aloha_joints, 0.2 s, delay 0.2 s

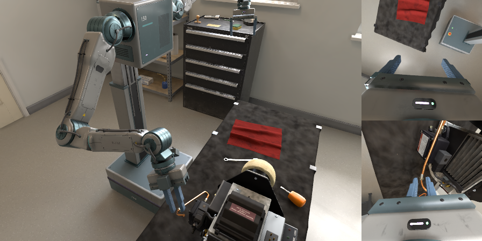R joints 7 45 104 24 -79 81, 579 -545 172, 50 -30 -81, 84 37 38, 20. L joints 6 104 125 -70 71 -41, 429 404 423, 19 -23 -96, -95 -29 -12, 110. Torso joints 778. Camera 775 -855 776, -41 69 -60, 86 51 0
[0.107, 1.809, 2.190, -1.230, 1.234, -0.711, 1.00, 0.125, 0.786, 1.808, 0.425, -1.376, 1.409, 0.18, 0.778]

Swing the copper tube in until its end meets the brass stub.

[0.104, 1.811, 2.189, -1.229, 1.232, -0.713, 1.00, 0.174, 0.747, 1.772, 0.400, -1.391, 1.370, 0.18, 0.778]
